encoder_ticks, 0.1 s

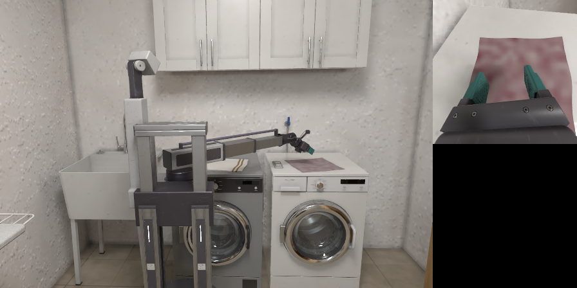R joints 54 211 211 -16 -35 -161, 603 -801 953, 36 -75 -55, -90 -43 0, 68. Torso joints 583. Base. Camera -1511 -242 1461, 98 3 -21, 3 -100 -2
2659,211,211,1869,1655,217,68,583,0,0,2048

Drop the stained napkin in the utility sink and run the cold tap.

2659,210,210,1862,1664,223,68,555,0,0,2048
